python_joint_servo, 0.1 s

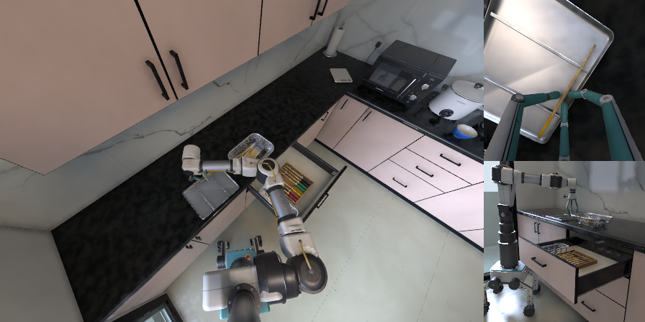R joints 90 -1 -89 83 84 -91 48, 566 182 213, 0 0 -100, 80 60 0, 19, tips 0 -16 199, 14 8 200, -13 8 199. Torso joints 283. Base. Camera 126 -10 1162, 49 -6 -87, -12 -99 0
arm.servo_j([1.567, -0.021, -1.552, 1.455, 1.470, -1.581, 0.834])
arm.gripper.move(0.019)
arm.move_thumb(0.000, -0.016, 0.199)
arm.move_index(0.014, 0.008, 0.200)
arm.move_middle(-0.013, 0.008, 0.199)
torso.move(0.283)
base.move(0.000, 0.000, 0.000)

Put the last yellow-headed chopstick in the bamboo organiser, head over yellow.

arm.servo_j([1.567, -0.021, -1.552, 1.455, 1.469, -1.580, 0.834])
arm.gripper.move(0.015)
arm.move_thumb(0.000, -0.014, 0.199)
arm.move_index(0.011, 0.006, 0.200)
arm.move_middle(-0.011, 0.007, 0.199)
